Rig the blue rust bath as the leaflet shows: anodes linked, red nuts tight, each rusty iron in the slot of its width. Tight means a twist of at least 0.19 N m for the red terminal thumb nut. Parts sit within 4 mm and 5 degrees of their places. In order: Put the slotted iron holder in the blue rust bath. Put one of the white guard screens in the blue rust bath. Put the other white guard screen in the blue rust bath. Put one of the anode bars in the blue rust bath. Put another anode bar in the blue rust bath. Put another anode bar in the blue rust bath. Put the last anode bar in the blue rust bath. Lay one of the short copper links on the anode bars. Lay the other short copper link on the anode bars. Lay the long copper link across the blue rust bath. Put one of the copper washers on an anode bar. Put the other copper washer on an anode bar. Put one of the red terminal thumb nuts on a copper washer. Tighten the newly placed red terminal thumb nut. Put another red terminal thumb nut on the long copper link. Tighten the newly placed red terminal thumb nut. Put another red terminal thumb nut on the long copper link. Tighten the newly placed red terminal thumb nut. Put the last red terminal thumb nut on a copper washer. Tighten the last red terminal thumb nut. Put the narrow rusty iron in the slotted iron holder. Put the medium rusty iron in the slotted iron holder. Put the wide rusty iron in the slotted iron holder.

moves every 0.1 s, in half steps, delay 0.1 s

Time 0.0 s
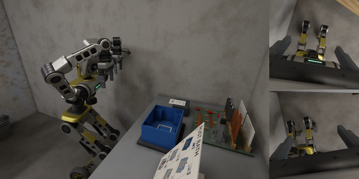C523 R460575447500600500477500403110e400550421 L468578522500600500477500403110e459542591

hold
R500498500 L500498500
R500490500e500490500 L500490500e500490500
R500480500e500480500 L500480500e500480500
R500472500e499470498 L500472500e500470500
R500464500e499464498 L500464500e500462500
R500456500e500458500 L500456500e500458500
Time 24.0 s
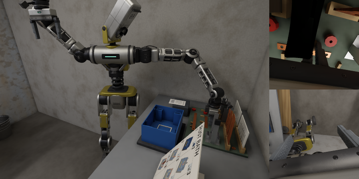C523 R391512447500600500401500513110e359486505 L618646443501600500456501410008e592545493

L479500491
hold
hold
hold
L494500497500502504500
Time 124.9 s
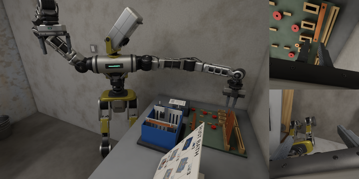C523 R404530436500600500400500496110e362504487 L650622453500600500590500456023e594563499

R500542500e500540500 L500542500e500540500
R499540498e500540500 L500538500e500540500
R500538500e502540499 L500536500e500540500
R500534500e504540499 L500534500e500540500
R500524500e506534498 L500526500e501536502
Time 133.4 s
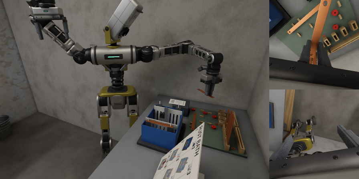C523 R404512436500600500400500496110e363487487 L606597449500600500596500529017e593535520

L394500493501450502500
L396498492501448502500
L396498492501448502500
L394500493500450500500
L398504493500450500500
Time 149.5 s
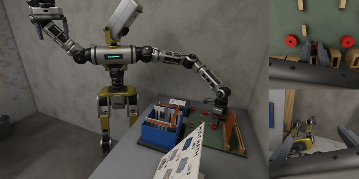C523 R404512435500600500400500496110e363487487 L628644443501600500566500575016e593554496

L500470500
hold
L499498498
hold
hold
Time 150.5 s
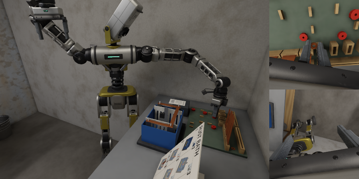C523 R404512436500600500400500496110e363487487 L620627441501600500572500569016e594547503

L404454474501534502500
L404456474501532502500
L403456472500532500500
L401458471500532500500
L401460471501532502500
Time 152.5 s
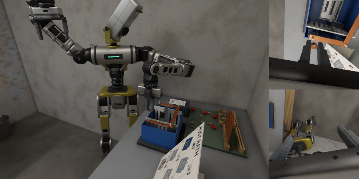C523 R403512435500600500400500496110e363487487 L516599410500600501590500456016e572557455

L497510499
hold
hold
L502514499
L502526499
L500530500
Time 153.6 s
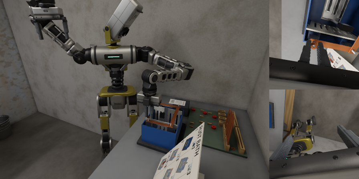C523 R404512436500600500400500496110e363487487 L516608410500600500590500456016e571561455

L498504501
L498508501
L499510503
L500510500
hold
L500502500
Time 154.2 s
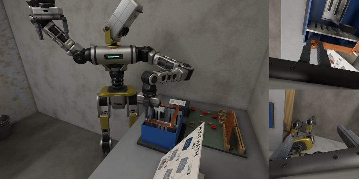C523 R404512436500600500400500496110e363487487 L516609410500600500590500456016e571562456

hold
hold
L500510500
L500518500
L500514500
L500504500500500500513
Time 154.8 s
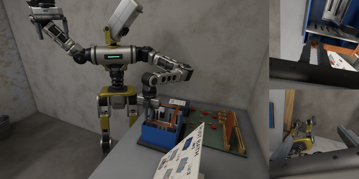C523 R404512436500600500400500496110e363487487 L516612410500600500590500456016e571563456

hold
hold
hold
L500498500
L500482500
L500462500
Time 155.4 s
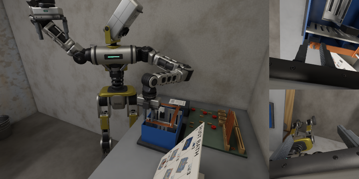C523 R404512436500600500400500496110e363487487 L516612410500600500590500456029e571563456

L503446501
L511440502
L537448510
L560462519
L560476521
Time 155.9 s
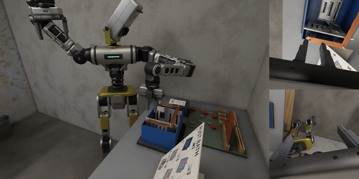C523 R403512435500600500400500496110e363487487 L521598412500600500590500456029e574557457

L543488515
L522496507
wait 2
L500500500
B500500499
B500500490
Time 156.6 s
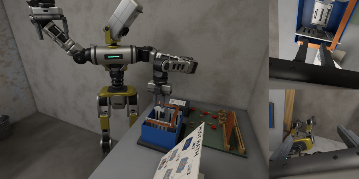C523 R404512436500600500400500496110e363487487 L529596415500600500590500456029e580555464

B500500475
R498500501 L497500499 B500500458
B500500445
L497500499 B500500437
R499500503 B500500435
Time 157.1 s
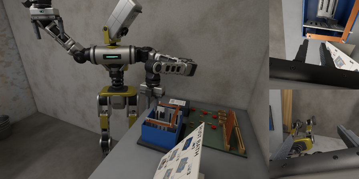C523 R395512443500600500400500507110e360487499 L517596408500600500584500446029e573555451

B500500439
B500500448
B500500461
R502500499 B500500478
L503500500
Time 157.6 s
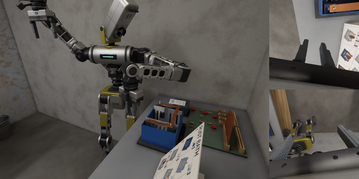C523 R381512460500600500404500528110e359487521 L492595399500600500571500430029e557555429

R502500496
hold
hold
hold
hold
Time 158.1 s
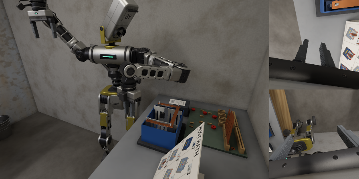C523 R380512460500600500404500529110e359487522 L491595399500600500570500429029e556555428

hold
L513474500500500500497
L530452499500498500500
L566460499500494500500
L596482498500492500500
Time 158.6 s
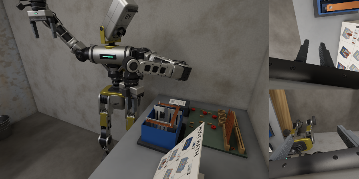C523 R380512460500600500404500529110e359487522 L496589399500600500571500429026e558553429

L610494497500492500500
L611498498500492500500
L611498498500492500500
L611498498500492500500
L611500498502490499500
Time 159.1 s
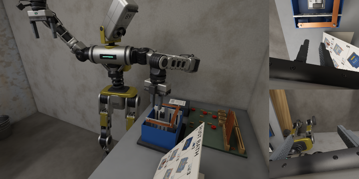C523 R380512460500600500404500529110e359487522 L526588399499600500576500435026e575548447

L610498497502490499500
L610498497499492498500
L610498497499492498500
L611500498500492500500
L611500498500490500500
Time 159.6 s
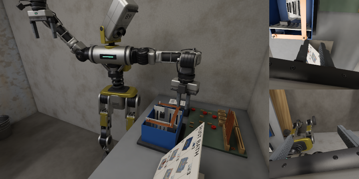C523 R380512460500600500404500529110e359487522 L556587398500600500581500442026e584542463

L611500498499490498500
L610498497499492498500
L610498497500492497500
L611498498502492499500
L611500498500492500500
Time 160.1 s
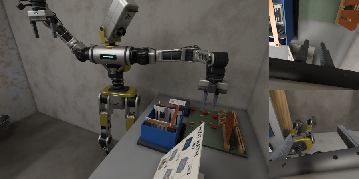C523 R380512460500600500404500529110e359487522 L586587398500600500586500449026e586539470

L610500497499490498500
L609504495499490498500
L599514495499492498500
L567532498
L533542499500498497500
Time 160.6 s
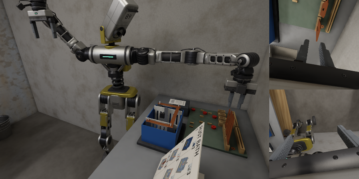C523 R380512460500600500404500529110e359487522 L615589398499600500590500456026e584542463

L510530497
hold
hold
L500500500
L500502500
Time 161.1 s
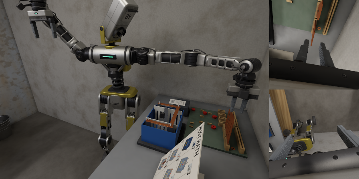C523 R380512460500600500404500529110e359487522 L617594398500600500590500456026e583544461

L497516502499500498500
L492530503498500497500
L495538504
L498536501
L500528500
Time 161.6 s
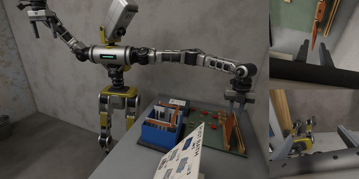C523 R380512460500600500404500529110e359487522 L617601398502600499590498456026e584543464

L500520500
L498510501
hold
hold
hold
L502500499500502500474
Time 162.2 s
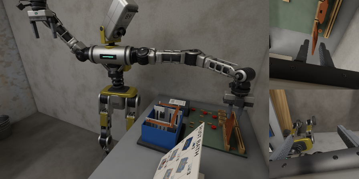C523 R380512460500600500404500529110e359487522 L616604398502600499590498456026e584543464

hold
hold
hold
L498490501
L498472501500500500500
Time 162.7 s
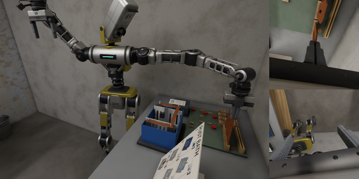C523 R380512460500600500404500529110e359487522 L617604398502600499590498456002e584543463

L498458501
L500456500
L499466498500500500500
hold
hold
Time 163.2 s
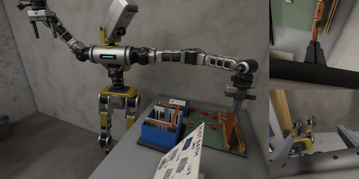C523 R380512460500600500404500529110e359487522 L616595398502600499590498456002e584542464

hold
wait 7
Le500496503
Le500496503
Le500498503
Le498500501
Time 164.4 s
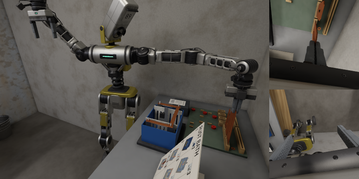C523 R380512460500600500404500529110e359486522 L616595398502600499590498456002e584542464

Le498500501
Le498500501
Le501500502
L500498500e500498503
Le500496503
Le492442496
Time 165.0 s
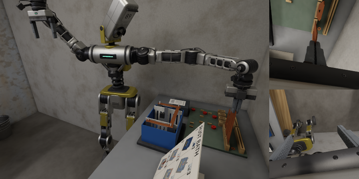C523 R380512460500600500404500529110e359486522 L616595398502600499590498456002e584542464

hold
hold
hold
hold
hold
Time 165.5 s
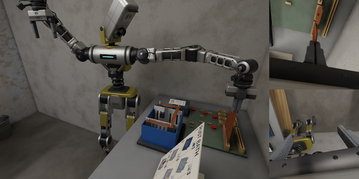C523 R380512460500600500404500529110e359487522 L618596400502600499590498457002e584537465

L498468497
L501434502
L501406502
L500396503
L501390502
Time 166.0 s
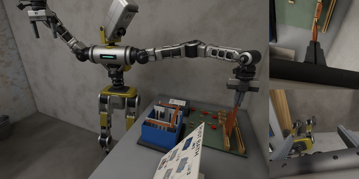C523 R380512460500600500404500529110e359487522 L616583398502600499590498456002e582529463

L507392505
L520404522
L539424546499500498500
L558464566
L568502579500500497500
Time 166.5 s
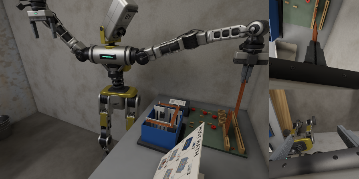C523 R380512460500600500404500529110e359487522 L621557403502600498590497456002e578518461

L570528582500500497500
L568542579
L564552574500500497500
L560560569
L558568566500500497500
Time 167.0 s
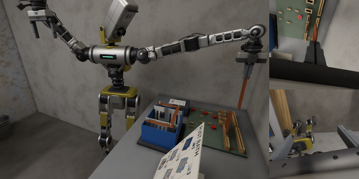C523 R380512460500600500404500529110e359487522 L639564425504600497590495456002e584525472

L554574562
L543582550
L529590536
L515580519
L506560508
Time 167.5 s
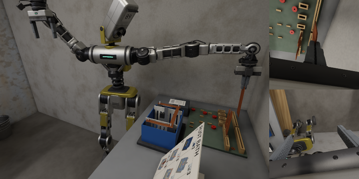C523 R380512460500600500404500529110e359487522 L652585439505600497590494456002e587534477

L501532504
hold
hold
hold
hold
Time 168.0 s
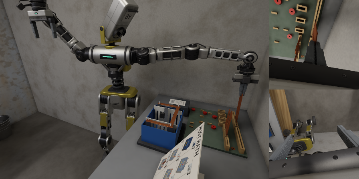C523 R380512460500600500404500529110e359487522 L653594440505600498590494456002e587537477

hold
L500508500499498498500
L500516500498496497500
L500516500
L500512500
L500510500
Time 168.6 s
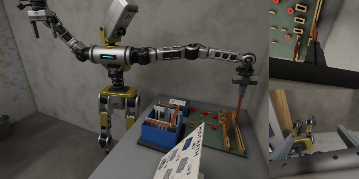C523 R380512460500600500404500529110e359487522 L653597441506600497590493458002e587537479

L500512500
hold
hold
hold
L500502500
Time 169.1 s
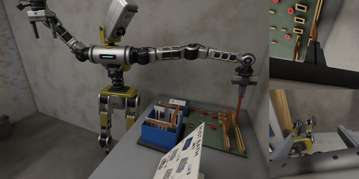C523 R380512460500600500404500529110e359487522 L652597441507600496590492458002e587537479

L500494500
L500492500
hold
hold
hold
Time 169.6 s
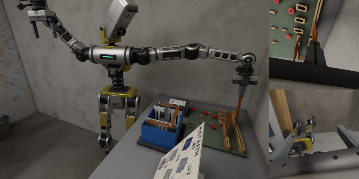C523 R380512460500600500404500529110e359487522 L652596441506600497590493458002e587536480

hold
hold
L498500501
L497500502
hold
hold
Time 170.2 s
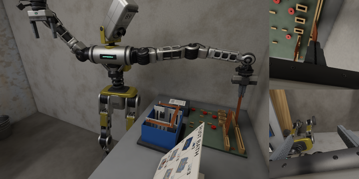C523 R380512460500600500404500529110e359487522 L652596441506600497590493458002e587536480

L499502498
L499506498
L500506500
L500506500
hold
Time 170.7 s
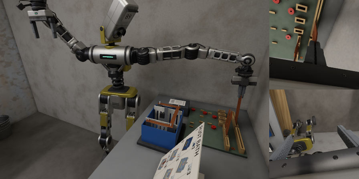C523 R380512460500600500404500529110e359487522 L652598441506600497590493458002e587536480

L500500500
hold
hold
L500514500
L502528499
L502528499
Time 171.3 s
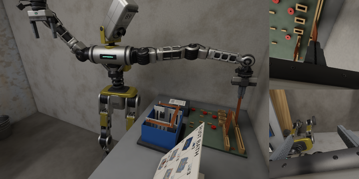C523 R380512460500600500404500529110e359487522 L652599441507600497590493458002e587537480

L502522499
hold
L500502500
hold
hold
L501500502500500500514
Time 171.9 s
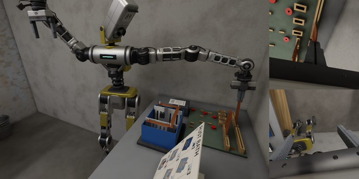C523 R380512460500600500404500529110e359487522 L653604440506600497590493457002e587539478

hold
L500500500
hold
L499490498
L500468500
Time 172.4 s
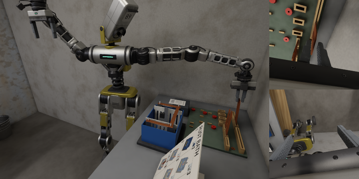C523 R380512460500600500404500529110e359487522 L653604441506600497590493457016e587539478

L496448495500494500516
L489436483500488500500
L476450463500474503500
L463478440498452504500
L452502423495438504500e499508480
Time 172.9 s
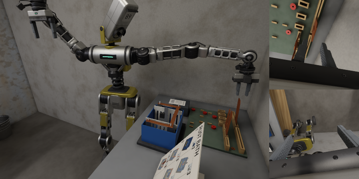C523 R380512460500600500404500529110e359487522 L650592437506600497594493467032e587534479

L448512416495436504500
L447512414495434504500
L445512416495434504500
L448512416494434502500
L448512416496434501500
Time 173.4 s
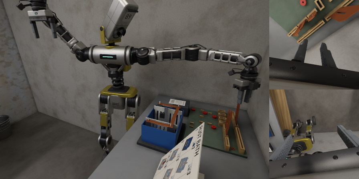C523 R380512460500600500404500529110e359487522 L636593414505600496597496526032e586538470

L451516419496434501500
L455520424493436501500
L465530443494450499500
L479544468497476500500
L492542486
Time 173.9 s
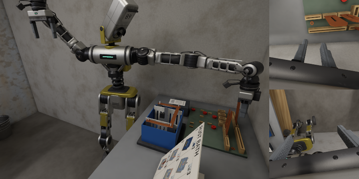C523 R380512460500600500404500529110e359487522 L624599394507600495567499574032e581546458

L499522496500500500500
hold
L500498500
hold
R500504500 L500504500
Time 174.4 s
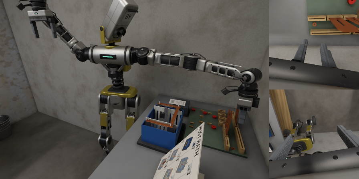C523 R380512460500600500404500529110e359487522 L623604392507600495565499576032e580548456

R500514500e500512500 L500514500e501510502
R500526500e502528499 L500526500e501524502
R500540500e500540500 L500538500e500538500
R500550500e496544501 L500550500e500544500
R500550500e496544501 L500550500e500542500
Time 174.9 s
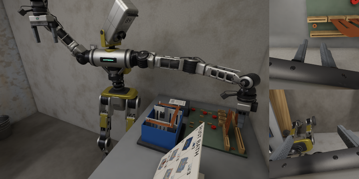C523 R380519460500600500404500529110e359492522 L623611392507600495565499576032e580553456

R500546500e498542501 L500546500e500542500
R500542500e500540500 L500542500e500542500
R500536500e502538499 L500538500e500540500
R500536500e502538499 L500536500e500538500
R500540500e500540500 L500540500e500540500
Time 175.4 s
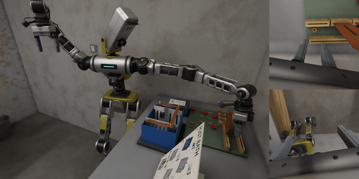C523 R380531460500600500404500529110e358504522 L623623392507600495565499576032e580564456

R500542500e500540500 L500542500e500540500
R500538500e502540499 L500538500e500540500
R500540500e502540499 L500538500e501540502
R500536500e502540499 L500536500e501540502
R500526500e505534496 L500526500e501536502
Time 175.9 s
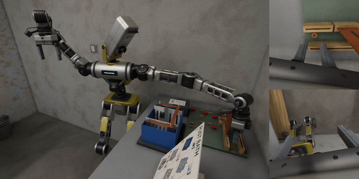C523 R380542460500600500404500529110e358515522 L623634392507600495565499576032e580575456

Re505518496 L500512500e501520502
hold
hold
hold
hold
R500502500 L500518500
